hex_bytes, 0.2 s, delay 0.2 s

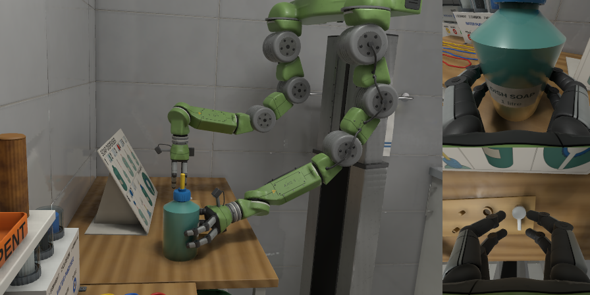R -136 434 1454, 0 100 -1, -13 1 99, 34, tips 19 -25 146, 18 25 146, -18 25 147, -18 -25 146. L -87 459 1073, -86 21 -47, -48 0 88, 92, tips 18 54 147, 18 -54 147, -18 -53 147, -18 54 147. Base. Camera 1308, 1 20 98, 100 -5 0

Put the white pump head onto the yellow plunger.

8057FA8018067FF7F8BB6800800800800800800800800800800800800800800800800800800637800800800800800800800800800800800800800800800
